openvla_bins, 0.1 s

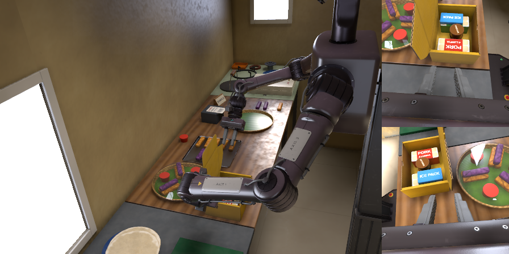R 179 75 1647, -26 95 -20, -88 -14 45, 32. L 68 282 1317, 26 28 92, 94 15 -31, 32. Base. Camera 1853, -9 -87 -48

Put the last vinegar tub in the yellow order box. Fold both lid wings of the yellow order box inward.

123 124 128 126 123 125 74 115 121 130 127 132 126 73 128 128 128
